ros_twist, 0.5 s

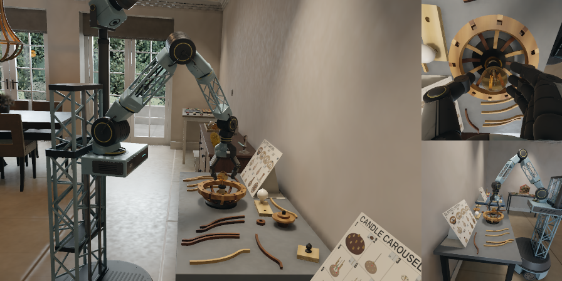R 591 205 158, 0 1 -100, -99 -15 0, 72, tips 0 -48 175, 30 46 178, 0 47 178, -30 46 178. Base. Camera 655 -1475 674, -8 98 -20, 99 10 5

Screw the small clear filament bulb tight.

twist: {linear: {x: 0.000, y: 0.000, z: 0.000}, angular: {x: 0.00, y: 0.00, z: 0.00}}
gripper: {position: 0.054}
thumb: {thumb_x: 0.000, thumb_y: 0.011, thumb_z: 0.001}
index: {index_x: 0.000, index_y: -0.008, index_z: 0.001}
middle: {middle_x: 0.000, middle_y: -0.011, middle_z: 0.000}
ring: {ring_x: 0.000, ring_y: -0.014, ring_z: 0.000}
cmd_vel: {linear: {x: 0.000, y: 0.000}, angular: {z: 0.000}}
